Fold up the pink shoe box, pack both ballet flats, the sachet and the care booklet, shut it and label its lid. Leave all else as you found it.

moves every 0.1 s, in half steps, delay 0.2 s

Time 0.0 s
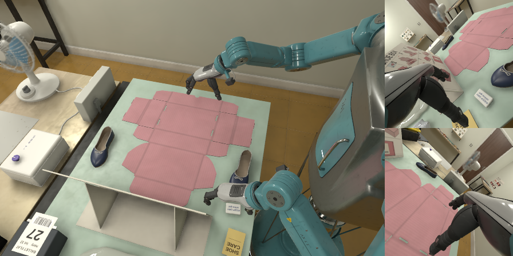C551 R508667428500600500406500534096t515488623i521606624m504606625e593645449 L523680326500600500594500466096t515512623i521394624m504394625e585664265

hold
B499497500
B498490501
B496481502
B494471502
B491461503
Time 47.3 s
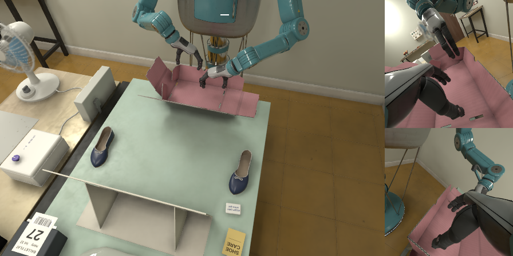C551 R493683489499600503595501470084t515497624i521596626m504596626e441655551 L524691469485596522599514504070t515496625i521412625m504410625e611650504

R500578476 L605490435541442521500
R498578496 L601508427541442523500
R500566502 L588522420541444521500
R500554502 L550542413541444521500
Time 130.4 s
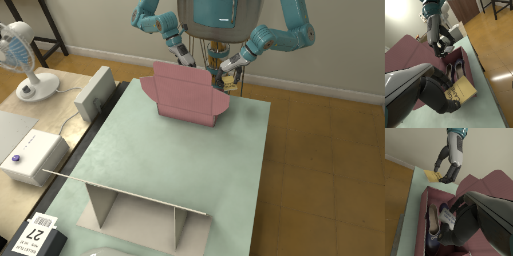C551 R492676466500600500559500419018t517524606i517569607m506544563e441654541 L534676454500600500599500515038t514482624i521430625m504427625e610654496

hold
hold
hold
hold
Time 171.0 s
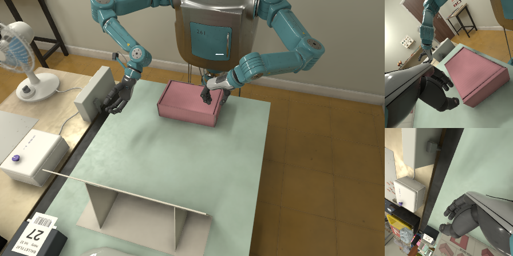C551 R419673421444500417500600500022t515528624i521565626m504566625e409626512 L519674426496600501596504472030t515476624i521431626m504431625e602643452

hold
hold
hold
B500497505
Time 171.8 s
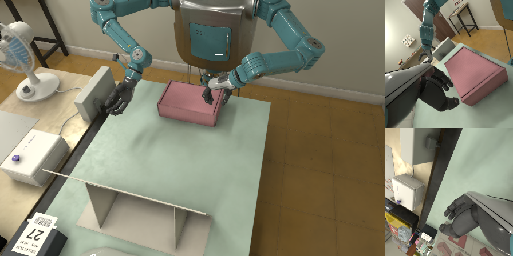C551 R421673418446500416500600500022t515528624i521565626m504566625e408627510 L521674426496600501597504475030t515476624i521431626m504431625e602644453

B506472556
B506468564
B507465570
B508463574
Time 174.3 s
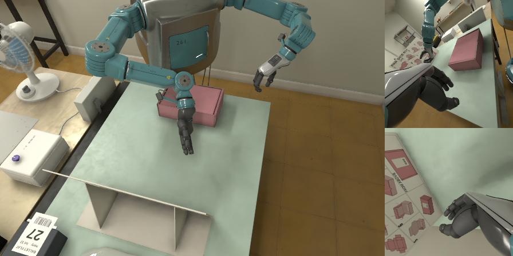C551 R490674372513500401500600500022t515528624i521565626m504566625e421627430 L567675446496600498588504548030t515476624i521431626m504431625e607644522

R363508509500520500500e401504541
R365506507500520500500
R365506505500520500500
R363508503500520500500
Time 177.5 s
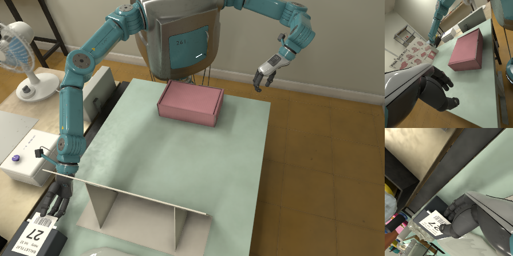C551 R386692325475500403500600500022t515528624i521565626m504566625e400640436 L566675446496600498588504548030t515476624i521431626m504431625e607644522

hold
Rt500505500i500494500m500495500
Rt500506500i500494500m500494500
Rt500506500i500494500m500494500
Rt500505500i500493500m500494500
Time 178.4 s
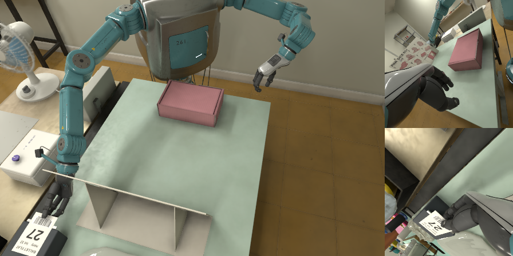C551 R386692325475500403500600500000t515539625i522552626m504553625e400640436 L566675446496600498588504548030t515476624i521431626m504431625e607644522

Rt503525488i498481491m500493495
Rt503526487i498480490m501492495
Rt503526488m501492496
R502498502
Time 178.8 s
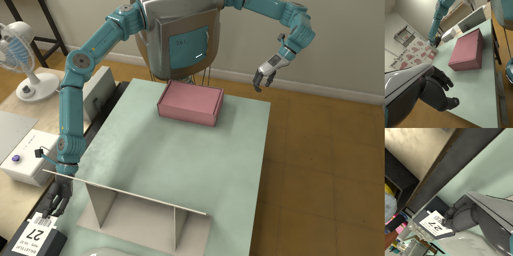C551 R386692325475500403500600500000t515541624i521551626m504552624e400640436 L566675446496600498588504548030t515476624i521431626m504431625e607644522

R503492510
R506482524
R506468553
R513456577
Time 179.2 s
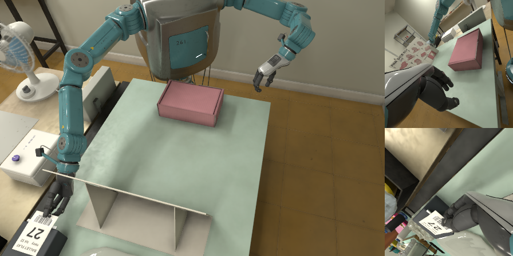C551 R386691328475500403500600500000t516541624i522550625m505552625e397637438 L567675446496600498588504548030t515476624i521431626m504431625e607644522

R517448601
R522448616
R526452622
R528458624
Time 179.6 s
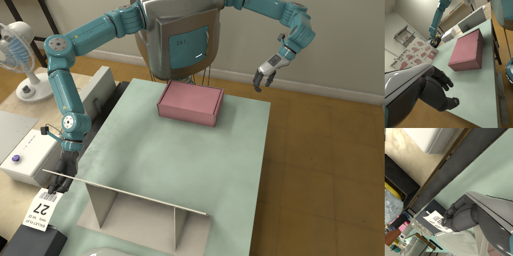C551 R390681347475500403500600500000t516541624i522550625m505552625e377633454 L566675446496600498588504548030t515476624i521431626m504431625e607644522

R532462624
R538466623
R559468610502498500500
R580472596506498498500
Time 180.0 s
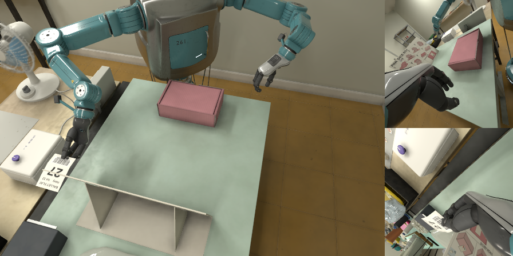C551 R395674370475500403500600500000t515541624i522550625m505552625e368637467 L566675446496600498588504548030t515476624i521431626m504431625e607644522

R601478573510496499500
R617484554514492499500
R628488535516492499500
R633490519518492499500e576452393
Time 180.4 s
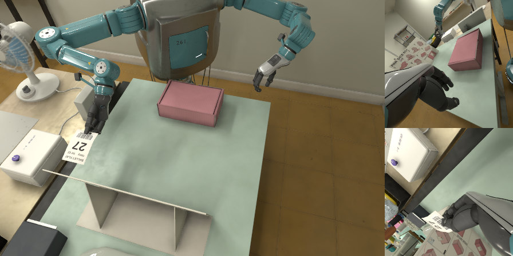C551 R413668388478504403501600504000t515541624i522550625m505552625e366637471 L566675446496600498588504548030t515476624i521431626m504431625e607644522

R636494507518490499500e591446396 L494500498500504500500
R634496499518490499500 L488502493500508500500
R634498501518490499500 L475502486500512500500
R634498505518492499500 L463504479500516500500
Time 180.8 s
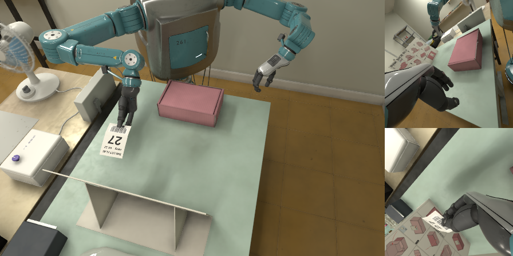C551 R444666392485517403501598518000t515541624i522550625m505552625e386626446 L565675445496600498589504545030t515476624i521431626m504431625e606644521

R631498515516490499500 L454504473500518500500
R628498527516490497500e615474458 L448506468500520500500
R623496543516490497500e610476469 L446506468500520500500
R618496556516490497500e606480479 L446506470500518500500
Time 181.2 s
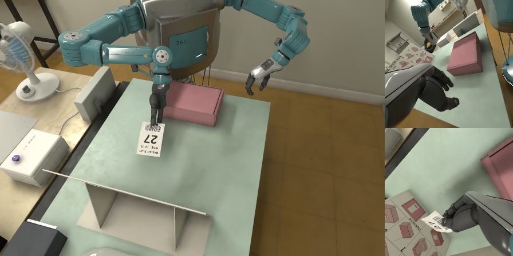C551 R471667395491529405500596529000t515541624i522550625m505552625e410620434 L556676440496600499594504534030t515476624i521431626m504431625e600644512

R609498574516490499500e599486487 L450504472498518500500
R598500585516490497500e597490495 L454506475498520500500
R588500596518490497500e586492500 L459504477500520500500
R579500604518490499500e586490506 L465504480500518500500
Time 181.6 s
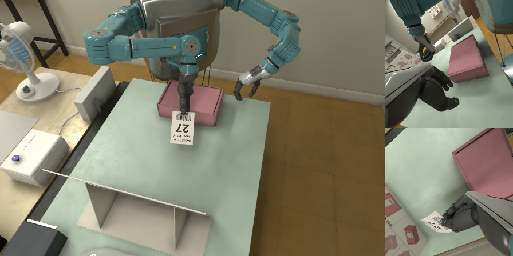C551 R495666409498540408499592540000t515541624i522550625m505552625e432616430 L546677434496600499598504520030t515476624i521431626m504431625e591644502

R573498609516490499500e585488512 L473502486498514500500
R569498611516492497500 L483502491498510500500
R563500607514492497500 L492500495500506500500
R558502596512494499500
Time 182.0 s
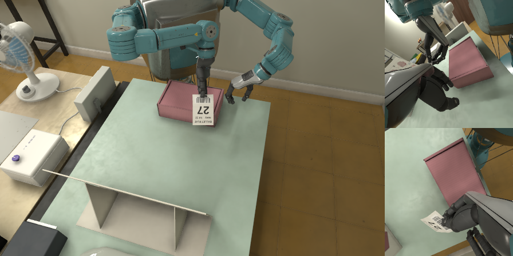C551 R511667432504551414497586551000t515541624i522550625m505552625e450614433 L540677431495600499599505510030t515476624i521431626m504431625e584643497

R545500573508496501500
R531500550
R514500525502498498500
hold
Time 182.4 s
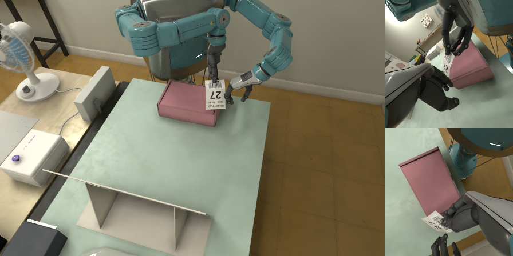C551 R520667448506556417495583556000t515541624i522550625m505552625e463614437 L540677431495600500600505509030t515476624i521431626m504431625e583643496

hold
hold
Rt504526487i497482491m500491495 L500500500
B499502496
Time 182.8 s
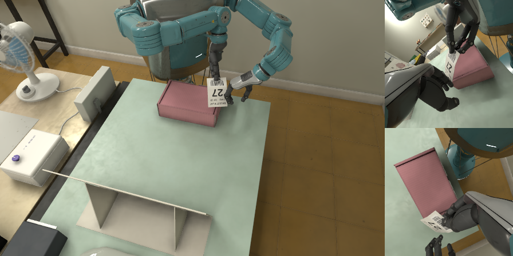C551 R521667449507556418495583556000t515541624i522550625m505552625e464614437 L540677431495600500600505509030t515476624i521431626m504431625e583643496

B496506484
B491511467
B487517452
B484521441
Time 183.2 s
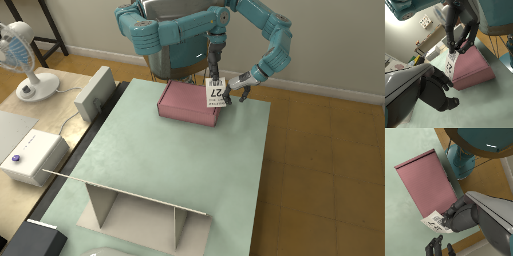C551 R519667449505556417497583556000t516541624i522550625m503552625e462614439 L537678430495600500600505506030t515476624i521431626m504431625e583643495

B483523435
B483523433
B484522437
B486519446
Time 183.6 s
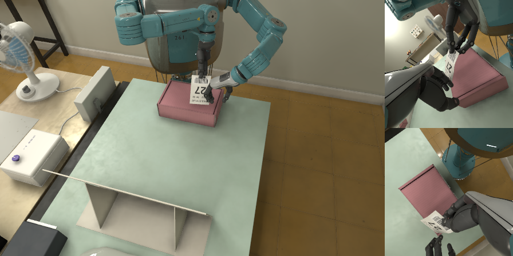C551 R503667455488556418509583555000t516541624i522550625m503552625e444614457 L517677432496600501599505485030t515476624i521431626m504431625e574643485

B489514459
B493508475
hold
hold
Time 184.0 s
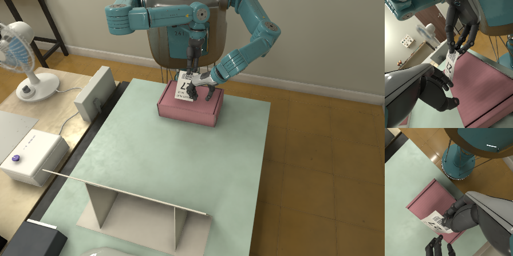C551 R493667460477556420516583554000t516541624i522550625m503552625e435614469 L504677435496600501596504472030t515476624i521431626m504431625e568643481

hold
hold
hold
R500508500 L494504506
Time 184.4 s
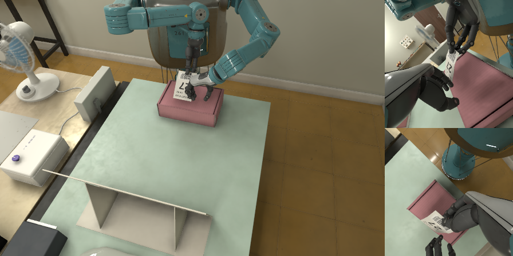C551 R493667459477556421516583554000t516541624i522550625m503552625e435614469 L504678435496600501596505472030t515476624i521431626m504431625e568643481

R502518500 L487508511
R502522502500498500500 L483510517
R500522504 L481510519
R500522502 L479512521
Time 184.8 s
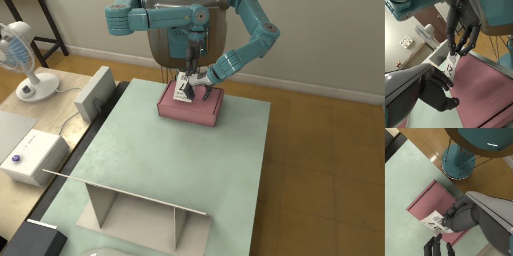C551 R493669459477556421516583554000t516541624i522550625m503552625e436615469 L503679437496600501596504472030t515476624i521431626m504431625e569643481

R502524502500498500500 L477512520
R504524506502498500500 L477512520
R503526510 L477512520
R503526510504500498500 L479512519
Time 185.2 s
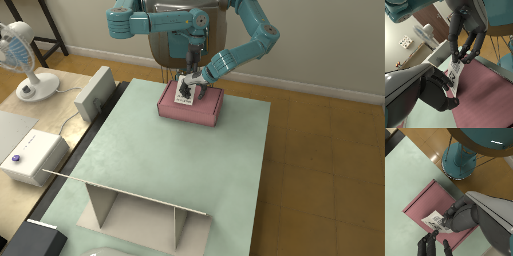C551 R494675460478556420515583554000t516541624i522550625m503552625e436618468 L498681441496600501596504472030t515476624i521431626m504431625e569646481

R503526510506500498500 L481512519
R501524508510500497500 L483510517
R501524508514500495500t503526488i497481491 L485508515
R500520504519500493500 L485508511
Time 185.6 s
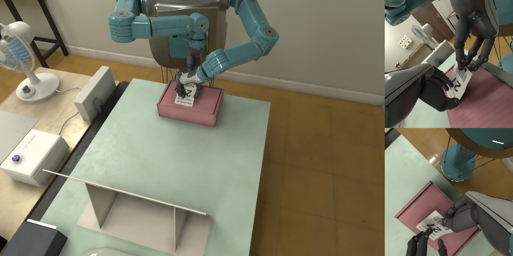C551 R494680462479560423516580558000t516541624i522550625m503552625e437622467 L493684445496600501596504472030t515476624i521431626m504431625e569648482

R500514498521500493500 L487506511
R500508496520500495500 L489504509
R498506496518500495500 L494504506
L496504504
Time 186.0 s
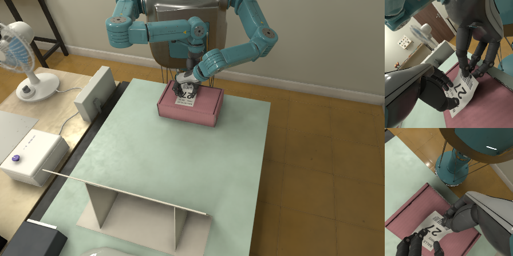C551 R495684463481571432519571568000t515541624i522550625m503552625e433626467 L491685447496600501596504472030t515476624i521431626m504431625e568649482

hold
hold
hold
L500510502500502500500
L498520502
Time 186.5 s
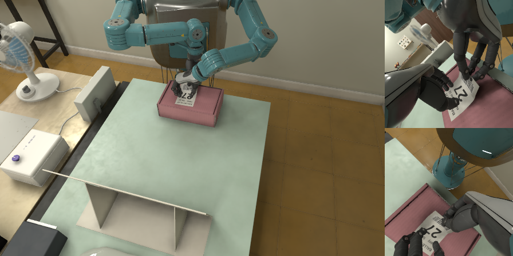C551 R494684463483574435520567571000t515541624i522550625m503552625e432627467 L490685448496600501596505472030t515476624i521431626m504431625e568650482

L496522502
Rt502520492i498486494m501493496 L498516500
R500498500t501507498i499495498m500497499 Li500499500
R498498500t499500500i499500500m500501500
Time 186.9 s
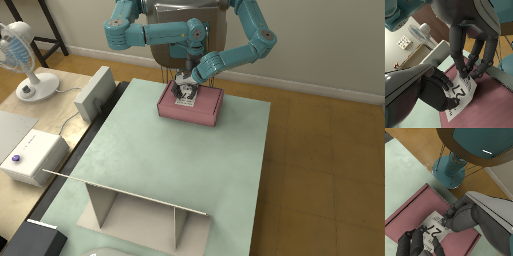C551 R494684463483574435520567571000t515541624i522550626m503552625e432627467 L490688448496600502596505471030t515476624i521432626m504431625e567651482

Rt499499499i497502500 Li500499500
R498498500500502500500t499501500i499500500m500499500
R498496500502502500500t500501500i499500500m500500499
R498494498t500498500i500502500m500502500
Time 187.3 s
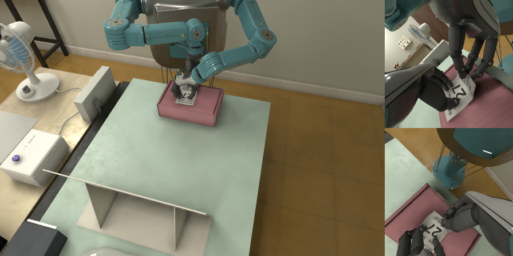C551 R494684463483574435520567571000t516539624i523551626m503553625e432627467 L490688448496600501596504471030t515476624i521431625m504431625e567651482

R498494498502500500500t500491499i500512500m500509500
Rt500497499i500507499m501503500
R500494500502500498500t500495500i499512499m501506500
R500492500t500497501i499507498 Lt500500501
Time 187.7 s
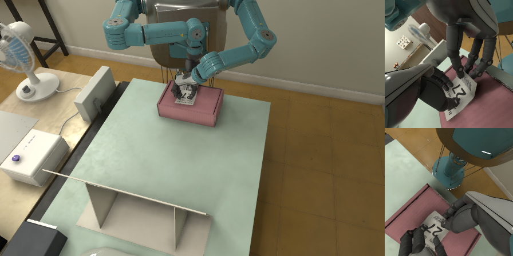C551 R494683462482575436521566572005t515536624i522556626m503557625e431627467 L490688448496600501596504471030t515475624i521431625m504431625e567651482

R500490498504500500500t500491501i499508499m501509499
R500490500t500495500i500500501m500505498
R502492506t500492500i500504501m500509498
R505492514t500496499m500507498 Lt499501500
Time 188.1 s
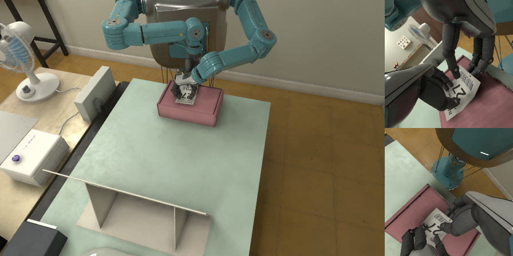C551 R494682462482576437521565573021t515530625i521567624m504565626e431627467 L490688448496600501596504471030t516475625i521431625m504431625e567651482

R507494519t500497500m500503500
R507498519500500498500m500498501
R505500518
R505498518 Lt499502500
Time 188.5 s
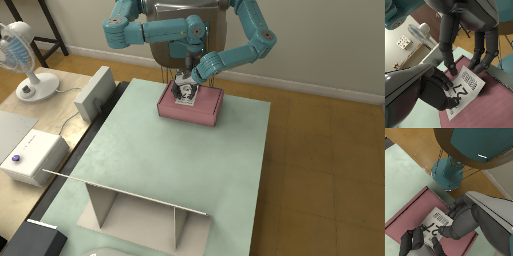C551 R494681465482576438521565573034t515523624i521570625m504573624e432626467 L490688448496600501596504471029t515475624i521430625m504431625e567651482

R507498519
R507498517m500499500e508492501
R503500510e504494500
Re500498500
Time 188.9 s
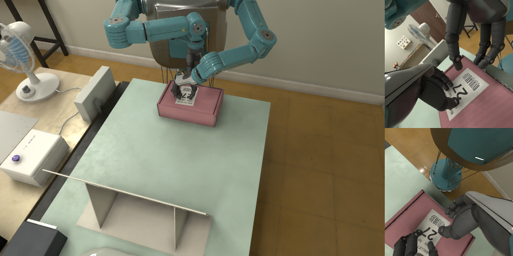C551 R495680468483576438522565573033t515523624i521571625m504571625e433626467 L490688448496600501596504471030t515475624i521430625m504431625e567651482

hold
hold
Lt499502501
hold
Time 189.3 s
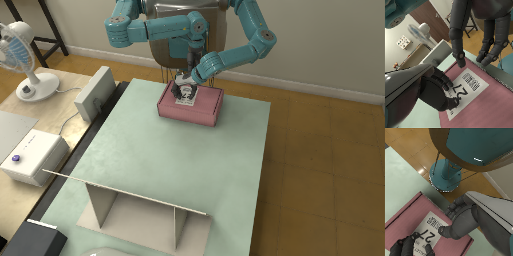C551 R496680470483576438521565573032t515523624i521571625m504570625e433625467 L490688448496600501596504471030t515475624i521430625m504431625e567651482

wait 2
R463488487t500501500i500499500m500499500
R423476477t500504499i500498500
R390478462t500501500i500499500 Lt500503500
R379488452e376496526
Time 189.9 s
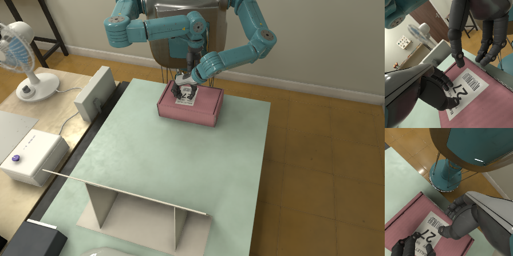C551 R491679468483576438521565573031t515524624i521570625m504570625e425624467 L490688448496600501596504471029t515475625i521430625m504431625e567651482

R380494436 L502500498
R391494424 L502492504t499503500
R409496426 L508490525e526494504
R428496437 L515494545t500499500
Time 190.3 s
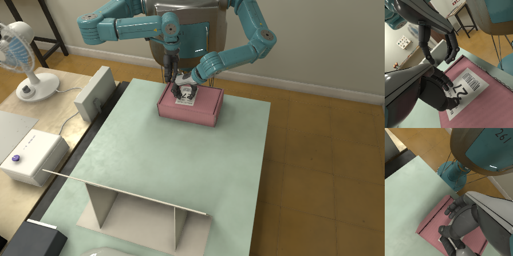C551 R470676459483576438522564573030t515524624i521569625m504569625e406624472 L490688448496600501596504471030t515476624i521430626m504431625e567651482

R455498461500500502500 L520498558
R479498481 L518502557
R494500494 L512510537
L505516514
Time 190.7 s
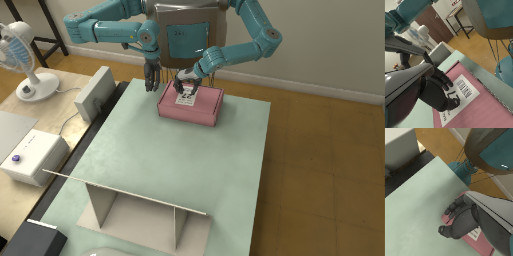C551 R454675446483577438521564574030t515524624i521569625m504569625e394626477 L493687457496600501596504471031t515476624i521430626m504431625e577652485

L500512500
hold
L500496500
L498490496t500499500
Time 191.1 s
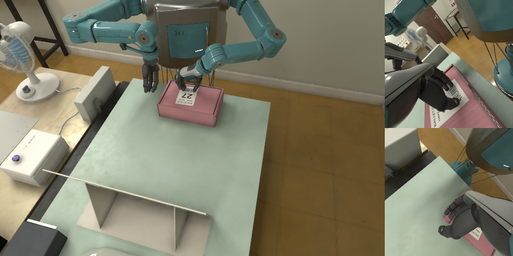C551 R454675446483577438521564574030t515524624i521569625m504569625e394626477 L494689461496600501596504471031t515476624i521430626m504431625e578653486

L492488475
L485494455
L482498443
L482500441
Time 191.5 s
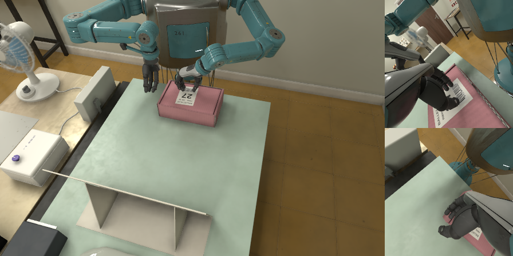C551 R454675446483577438521564574030t515524624i521569625m504569625e394626477 L493687458496600501596504471030t515475624i521430626m504431625e577652485

L484500443
L484500447
L488508465
L495516486
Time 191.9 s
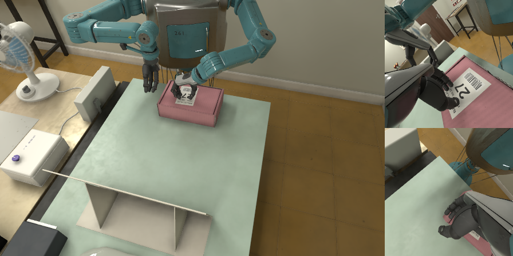C551 R454675446483577438521564574030t515524624i521569625m504569625e394626477 L489687446496600502596505471030t515475624i521430626m504431625e566650482

R500500500
hold
L500494500t500501500
L502478500e506482496
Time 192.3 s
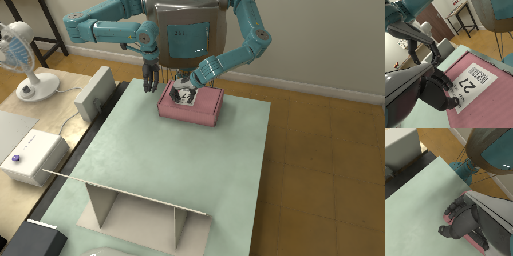C551 R454675446483576438521564574030t515524624i521569625m504569625e394626477 L488688442496600501596504471029t515475624i521430626m504431625e562650481

L516446499
L536426498
L577436495
L615460492
